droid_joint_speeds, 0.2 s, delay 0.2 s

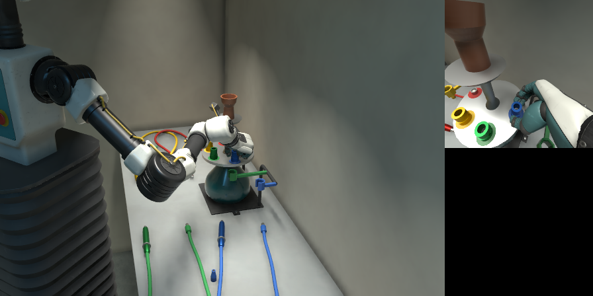R joints -11 56 111 35 -47 74, 472 -421 226, 33 43 -84, 79 -62 -1, 27, tips 15 25 124, 24 68 125, 7 68 125, -10 40 60, -22 41 54. Torso joints 432. Base. Camera -749 -1050 922, 78 44 -44, 49 -87 1

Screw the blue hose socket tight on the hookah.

[0.55, 0.00, -0.54, 1.60, -0.44, -2.05, 0.71, 0.000, 0.000, 0.000, 0.000, 0.000, 0.000, 0.000, 0.000, 0.000, 0.001, -0.001, 0.007, -0.002, 0.000, 0.006, 0.000, 0.000, 0.000, 0.00]
